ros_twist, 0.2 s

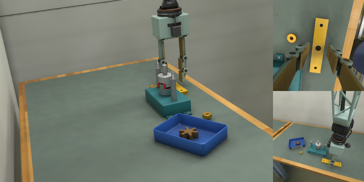R 688 -219 45, 0 0 -100, -100 1 0, 52. Camera 1197 1045 510, -25 -90 -35, -95 30 -10

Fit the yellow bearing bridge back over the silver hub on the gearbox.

twist: {linear: {x: 0.002, y: 0.000, z: -0.022}, angular: {x: 0.00, y: 0.00, z: 0.00}}
gripper: {position: 0.052}
